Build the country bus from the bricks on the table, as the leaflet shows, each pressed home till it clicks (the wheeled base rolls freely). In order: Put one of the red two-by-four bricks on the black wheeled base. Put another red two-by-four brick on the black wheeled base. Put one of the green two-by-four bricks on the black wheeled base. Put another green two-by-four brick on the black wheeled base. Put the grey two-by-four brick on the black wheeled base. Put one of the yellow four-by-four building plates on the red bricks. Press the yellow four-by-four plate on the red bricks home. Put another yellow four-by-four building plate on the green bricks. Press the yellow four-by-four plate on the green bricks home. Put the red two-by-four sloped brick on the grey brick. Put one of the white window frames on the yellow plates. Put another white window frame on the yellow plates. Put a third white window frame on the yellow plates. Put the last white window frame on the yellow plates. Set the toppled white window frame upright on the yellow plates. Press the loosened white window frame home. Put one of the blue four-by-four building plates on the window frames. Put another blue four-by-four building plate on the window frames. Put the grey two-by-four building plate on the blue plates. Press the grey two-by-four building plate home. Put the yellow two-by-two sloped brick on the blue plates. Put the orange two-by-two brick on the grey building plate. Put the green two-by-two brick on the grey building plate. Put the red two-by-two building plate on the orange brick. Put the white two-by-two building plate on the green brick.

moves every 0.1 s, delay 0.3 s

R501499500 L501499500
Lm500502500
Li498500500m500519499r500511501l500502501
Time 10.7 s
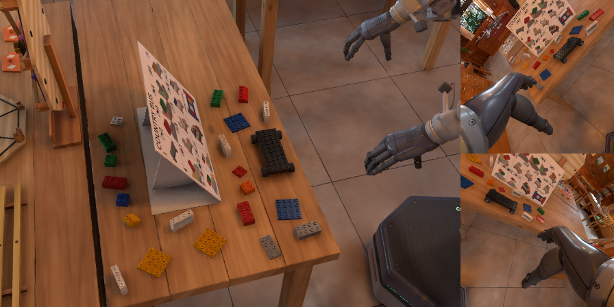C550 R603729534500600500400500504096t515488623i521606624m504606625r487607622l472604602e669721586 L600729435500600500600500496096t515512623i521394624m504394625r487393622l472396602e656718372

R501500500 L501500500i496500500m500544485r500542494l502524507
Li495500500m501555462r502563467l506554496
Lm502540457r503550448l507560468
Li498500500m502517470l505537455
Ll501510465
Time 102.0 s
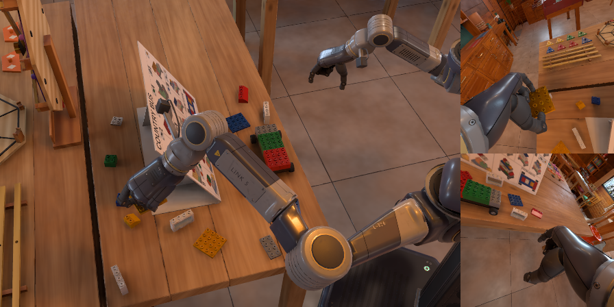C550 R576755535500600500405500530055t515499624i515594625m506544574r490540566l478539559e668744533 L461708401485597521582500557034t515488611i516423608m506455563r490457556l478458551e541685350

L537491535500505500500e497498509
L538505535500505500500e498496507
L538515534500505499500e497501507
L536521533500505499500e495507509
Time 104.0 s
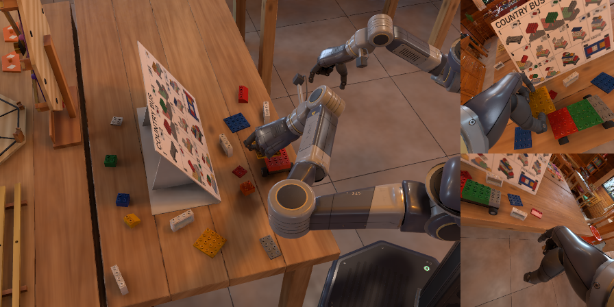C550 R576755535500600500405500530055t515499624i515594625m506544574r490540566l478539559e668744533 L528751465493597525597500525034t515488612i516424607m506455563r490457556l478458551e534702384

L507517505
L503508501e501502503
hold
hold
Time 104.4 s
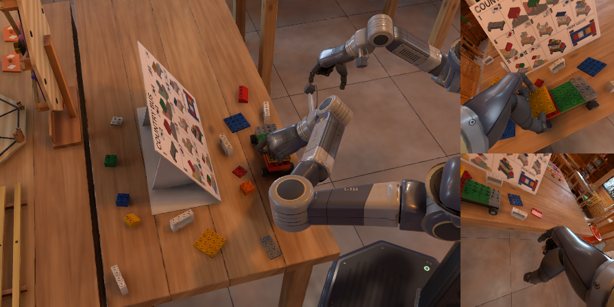C550 R576755535500600500405500530055t515499624i515594625m506544574r490540566l478539559e668744533 L535764472494597525598500522034t515488612i516424607m506455563r490457556l478458551e536711393

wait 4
L500500498
hold
hold
hold
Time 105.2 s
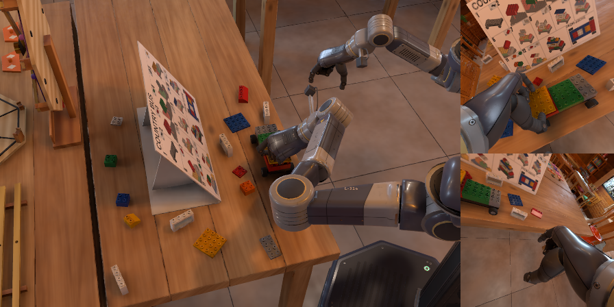C550 R576755535500600500405500530055t515499624i515594625m506544574r490540566l478539559e668744533 L536766473494597525598500522034t515488612i516424607m506455563r490457556l478458551e536712394

L500501500502499498500
L500504501504497496500
L500504501
L500503500501499499500
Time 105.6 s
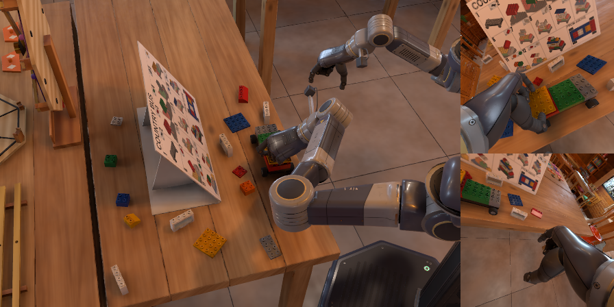C550 R576755535500600500405500530055t515499624i515594625m506544574r490540566l478539559e668744533 L536766473495597525598500522034t515488612i516424607m506455563r490457556l478458551e536712394

L501501499
L501501498
L500502498
L500504499
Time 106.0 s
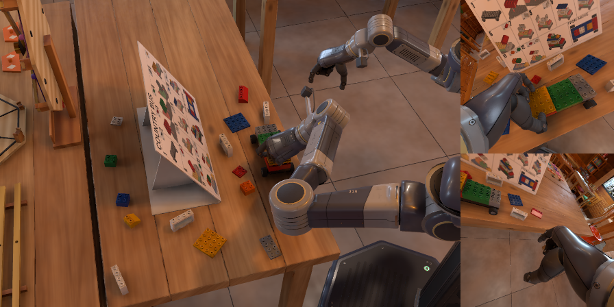C550 R576755535500600500405500530055t515499624i515594625m506544574r490540566l478539559e668744533 L535768473498596528597495524034t515488612i516424607m506455563r490457556l478458551e536714393

L500509499
L501515499
L501519498e501506500
L502521498499500498500t500488498i501507500
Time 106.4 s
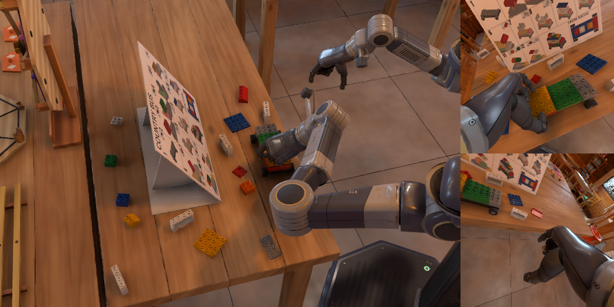C550 R576755535500600500405500530055t515499624i515594625m506544574r490540566l478539559e668744533 L535768473497596529597496524034t515488612i516424607m506455563r490457556l478458551e537714392

L501520498499500495500
L501518497500500492500
L501516497500499491500
L501514498500499492500
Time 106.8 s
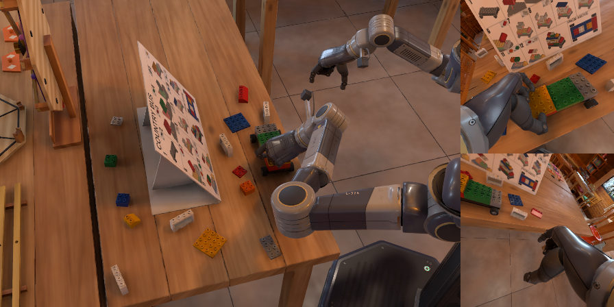C550 R577755535499600500405499530055t515499624i515594625m506544574r490540566l478539559e668744533 L535770474498595530597495524035t517489610i517424604m506455563r490457556l478458551e537715392

L502508498499500497500
L503502498498500503500
L503501499
hold
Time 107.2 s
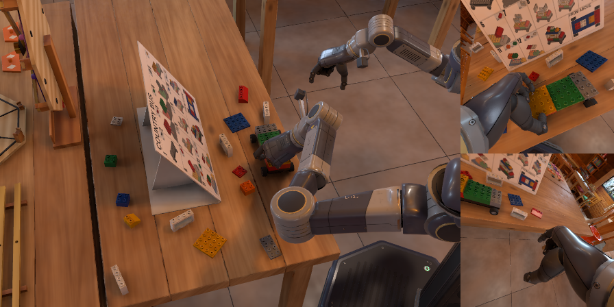C550 R577755535500600500405500530055t515499624i515594625m506544574r490540566l478539559e668744533 L535770473505595531596487524035t516490611i518425603m506455563r490457556l478458551e537716390

L502502499
hold
hold
L502509499500501501500
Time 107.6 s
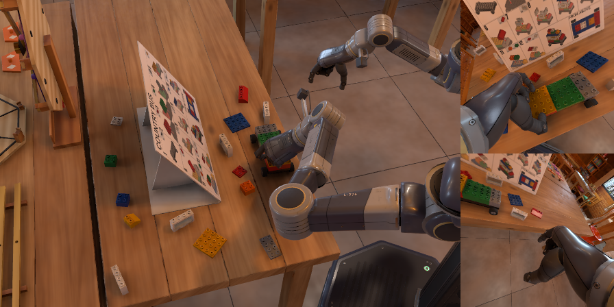C550 R576755535500600500405500530055t515499624i515594625m506544574r490540566l478539559e668744533 L535770473502596529596491525035t516489611i517424605m506455563r490457556l478458551e537716391

L502515499499501503500e501503503
L502520498498500503500e502504505
L502524498
L501524497498500500500
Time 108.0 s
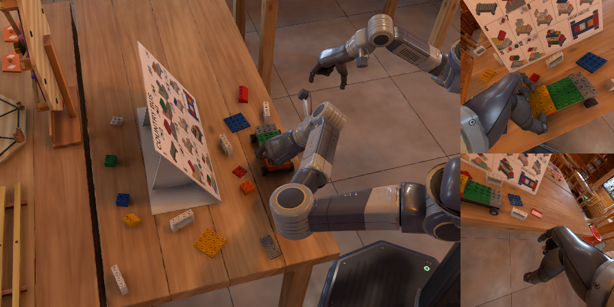C550 R576755535500600500405500530055t515499624i515594625m506544574r490540566l478539559e668744533 L535770474500595530597493524035t516489610i517424605m506455563r490457556l478458551e537716391

L501521497498500499500
L500513497499499496500
L500506497499499494500
L501505498
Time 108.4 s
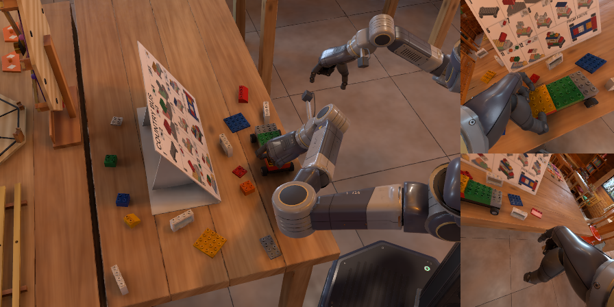C550 R577755535499600500405499530055t515499624i515594625m506544574r490540566l478539559e668744533 L535771474496595530597497524035t518489609i518422604m506455563r490457556l478458551e537716392

L501506499500500498500
hold
hold
hold
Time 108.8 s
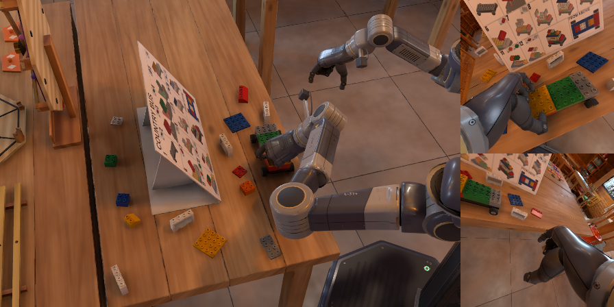C550 R576755535500600500405500530055t515499624i515594625m506544574r490540566l478539559e668744533 L535770473500596529597493525035t516489610i517424605m506455563r490457556l478458551e537716392

hold
L502503498t500490499i500506501
L502500498t500496500i500503501
L501500499t500501501i500500499
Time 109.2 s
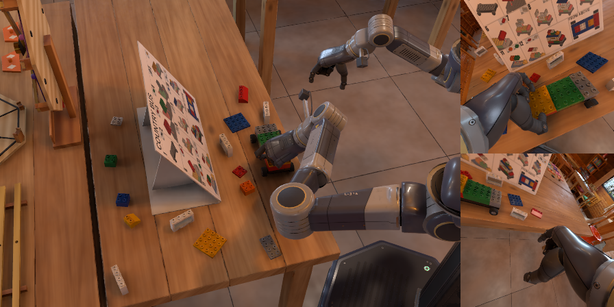C550 R576755535500600500405500530055t515499624i515594625m506544574r490540566l478539559e668744533 L535770473500596529597493525035t516489610i517424605m506455563r490457556l478458551e537716391

L501500499t500502502i500498501
L502497499t499504505i499497504
L502494499t499505507i500496507e499494502
L501490499t500506509i499489517m500501504r500500503l500502503
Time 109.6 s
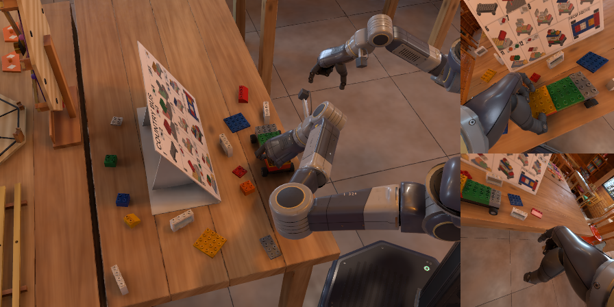C550 R576755535500600500405500530055t515499624i515594625m506544574r490540566l478539559e668744533 L535770473500596529597492525035t516490611i517424605m506455563r490457556l478458551e537716391

L500487499t501505508i499486517m500501507r500501504
L500486499i499491512m500501507r500502507l501502506
L501486500t502499502i500498502m500500506l500500504
L510490501498501497500t501500501m500500504r500499503l500500502
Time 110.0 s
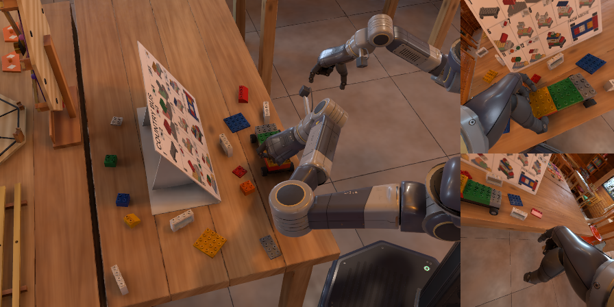C550 R576755535500600500405500530055t515499624i515594625m506544574r490540566l478539559e668744533 L536766473501596529597492524045t515497621i516416620m506456565r490458557l478459552e536714392

L518495503496502495500m500500503r500500502l500500502
L521497505495502494500t498501500i499499499r500500502e502496516
L521498505494502494500t498500500r500501503
L521498504494501494500r500501501l501500501
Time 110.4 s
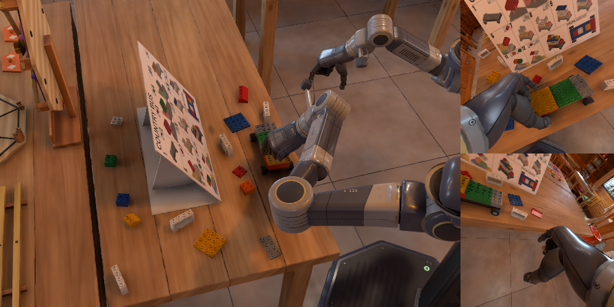C550 R576755535500600500405500530055t515499624i515594625m506544574r490540566l478539559e668744533 L538762474504596527597489524049t517498624i516410626m506457573r490459563l478460557e536712393

L520498504495501494500r500501501
L512502502
L504506500l500501501
L501510499
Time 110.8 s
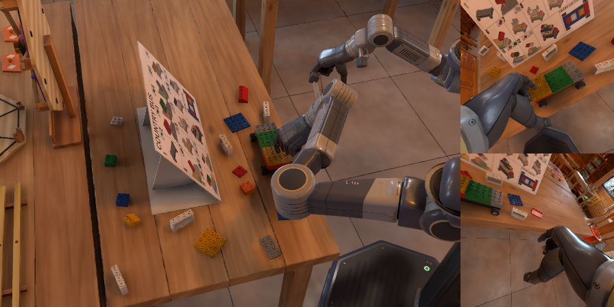C550 R576755535500600500405500530055t515499624i515594625m506544574r490540566l478539559e668744533 L548761476513597519596483523050t515498624i515409625m506457574r490460566l479460559e537711400

L500510499
L500510498
L501512498
L501512498i500497501
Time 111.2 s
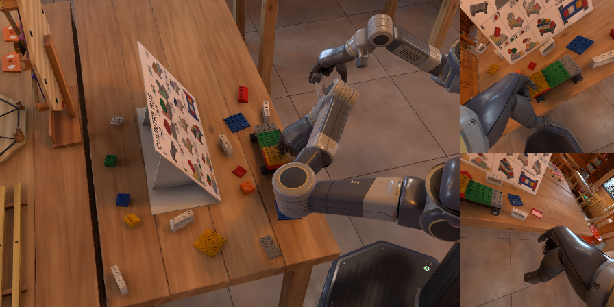C550 R576755535500600500405500530055t515499624i515594625m506544574r490540566l478539559e668744533 L550763477515597517596482522050t515498624i515410625m506457574r490460566l479461559e538712402

L501510498i500496501
L501503498i500495501e499499498
L502496498i500494500e498494498
L501492498i501494500e499497498
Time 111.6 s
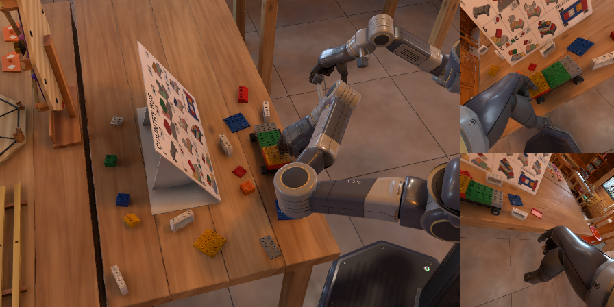C550 R577755535500600500405500530055t515499624i515594625m506544574r490540566l478539559e668744533 L549764477512598518596484522049t515498624i515412625m506457574r490460566l479461560e538713403

L501490498e499497498
Li500497499
L501497499i499502499
hold
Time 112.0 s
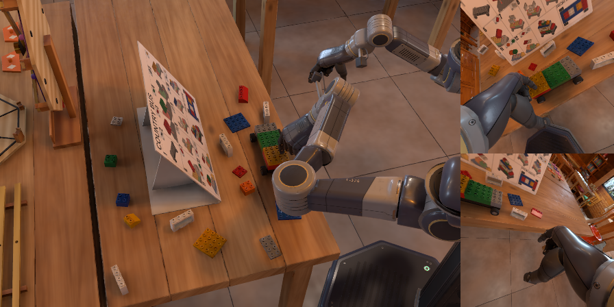C550 R576755535500600500405500530055t515499624i515594625m506544574r490540566l478539559e668744533 L550762476514598517596482523051t515498624i515407626m506457574r490460566l479461560e538711403

Li500502500
L499498498500501500500t500499500i500502500
L496493494500502500500
L492489489499504500500
L483488480499507501500
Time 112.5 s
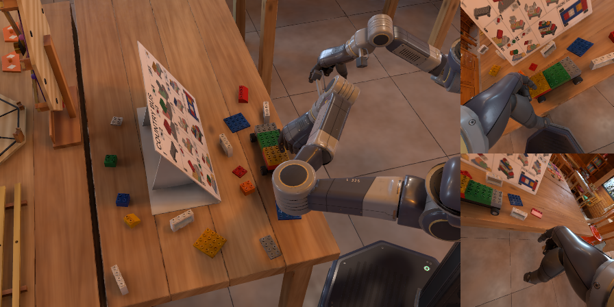C550 R576755535500600500405500530055t515499624i515594625m506544574r490540566l478539559e668744533 L550761476515597517596481523051t515498624i515408625m506457574r490460566l479461560e538710402

L475488472498510502500
L470490466498512503500e493489455
L467492463498512503500e496490450
L466494461498512503500e500492447
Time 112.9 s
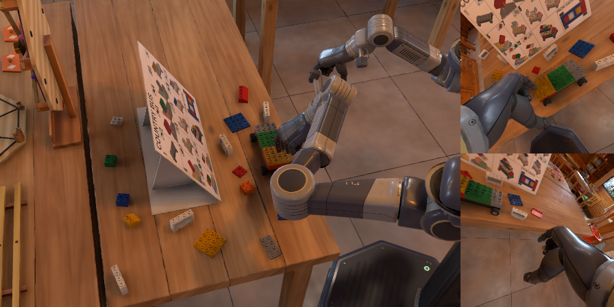C550 R576755535500600500405500530055t515499624i515594625m506544574r490540566l478539559e668744533 L546757472515598515597482517049t515497624i515410625m506457574r490460566l479461560e536708396

L467495462498512503500e504494448
L467497462498512503500e508495449
L466498462499512503500e512497452
L466499461499512503500e516501452
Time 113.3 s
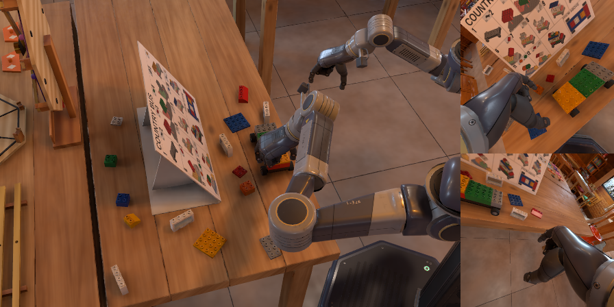C550 R576755535500600500405500530055t515499624i515594625m506544574r490540566l478539559e668744533 L531753456513599509599487499049t515497624i515410625m506457574r490460566l479461560e534704375

L466500461499512503500e518502458
L467502462499512503500e519502462
L467506462499512503500e520506466
L467510462499512503500e520507470
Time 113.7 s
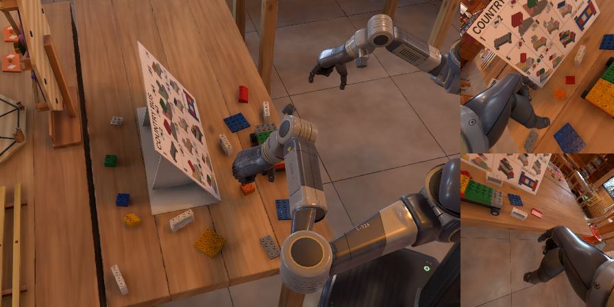C550 R576755535500600500405500530055t515499624i515594625m506544574r490540566l478539559e668744533 L516752440511599505598491481049t515497624i515410625m506457574r490460566l479461560e539703353

L469515464499512504500e519510475
L472523468500512504500e517514481
L476531472500512504500
L484535480500511504500
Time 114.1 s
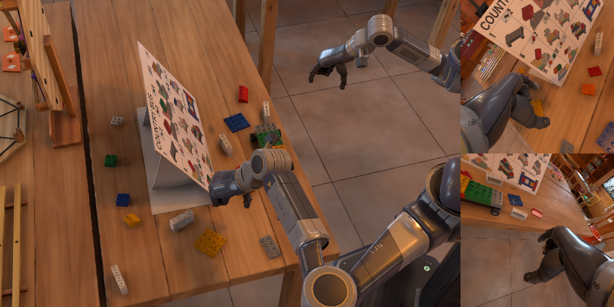C550 R576755535500600500405500530055t515499624i515594625m506544574r490540566l478539559e668744533 L501755423507600501593494464049t515497624i515410625m506457574r490460566l479461560e548705338

L492534489500510503500
L497527496500506502500
L500518498500503501500
L501509499
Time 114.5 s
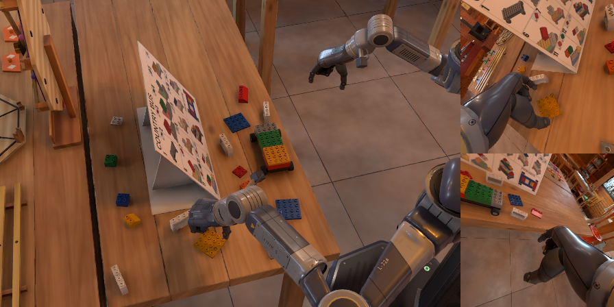C550 R576755535500600500405500530055t515499624i515594625m506544574r490540566l478539559e668744533 L490768411502600501585499448049t515497624i515410625m506457574r490460566l479461560e554712331

Le499499501
hold
hold
hold
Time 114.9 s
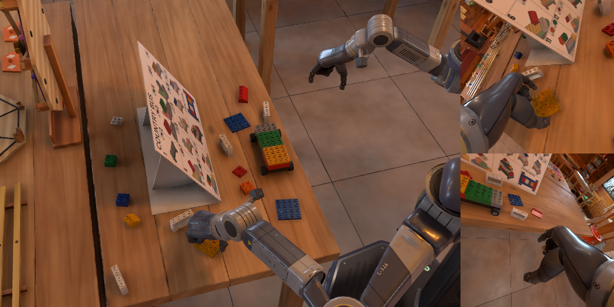C550 R576755535500600500405500530055t515499624i515594625m506544574r490540566l478539559e668744533 L489777410500600501582500443049t515497624i515410625m506457574r490460566l479461560e556718331

hold
L501499501
hold
hold
hold
